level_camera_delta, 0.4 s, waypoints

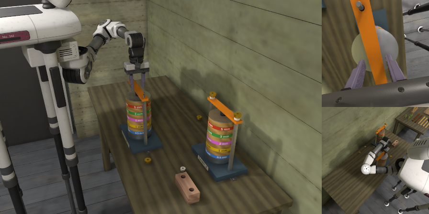R -115 603 1300, 0 100 0, -93 0 -36, 44. Base. Camera 1673, 0 49 87, 100 0 0

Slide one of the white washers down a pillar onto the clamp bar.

R500460500500500500500 B500500500
